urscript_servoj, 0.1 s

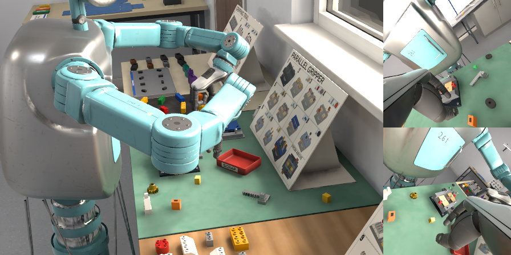R joints 87 56 -80 114 112 -69 -57, 399 -160 133, 0 0 -100, -34 94 0, 11, tips 15 28 125, 15 66 125, 6 44 74. L joints 89 30 -82 86 120 -100 -99, 423 128 128, -8 -2 -100, 93 37 -8, 12, tips 15 -28 125, 15 -65 125, 6 -44 74. Torso joints 233. Base. Camera 199 -1359 773, 11 90 -42, 99 -15 -6
servoj([1.5125, 0.9709, -1.4024, 1.9967, 1.9552, -1.2123, -0.9966]) # right
rq_move(225) # right
set_thumb([0.015, 0.028, 0.125]) # right
set_index([0.015, 0.066, 0.125]) # right
set_middle([0.006, 0.044, 0.074]) # right
servoj([1.5496, 0.5318, -1.4350, 1.5047, 2.1007, -1.7428, -1.7332]) # left
rq_move(224) # left
set_thumb([0.015, -0.028, 0.125]) # left
set_index([0.015, -0.065, 0.125]) # left
set_middle([0.006, -0.044, 0.074]) # left
set_torso([0.233])
set_base([0.000, 0.000, 0.0000])

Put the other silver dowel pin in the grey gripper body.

servoj([1.5108, 0.9699, -1.4031, 1.9937, 1.9552, -1.2119, -0.9992]) # right
rq_move(223) # right
set_thumb([0.015, 0.028, 0.124]) # right
servoj([1.5379, 0.4953, -1.4330, 1.2745, 2.0653, -1.7418, -1.8128]) # left
set_thumb([0.015, -0.028, 0.124]) # left
set_middle([0.006, -0.044, 0.073]) # left
set_torso([0.234])
